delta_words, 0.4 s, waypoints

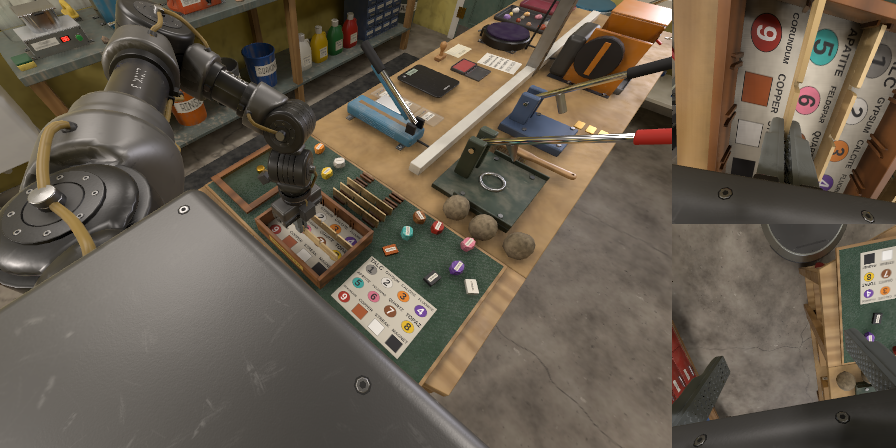R 340 266 -7, 0 100 0, -74 0 67, 110. L -88 605 413, -1 100 0, 70 0 71, 3. Base. Head 42 55. Camera 681, 0 82 57, 100 0 0

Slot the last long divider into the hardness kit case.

R right 0 L left 1 down 25 tipaway 0 close 3 B500500500
